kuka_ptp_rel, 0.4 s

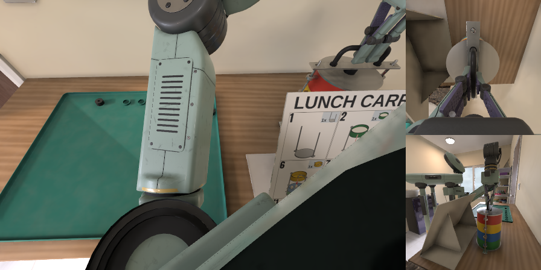R joints 31 120 70 78 63 106 3, 325 -509 242, -5 -11 -99, 84 -54 2, 8. Torso joints 619. Base. Head -33 55. Camera 217 -39 437, 48 -31 -82, -54 -84 0

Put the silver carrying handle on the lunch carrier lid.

PTP_REL {A1 -0.03, A2 0.00, A3 0.07, A4 0.10, A5 0.07, A6 0.00, A7 -0.03}
GRIP(28.1)
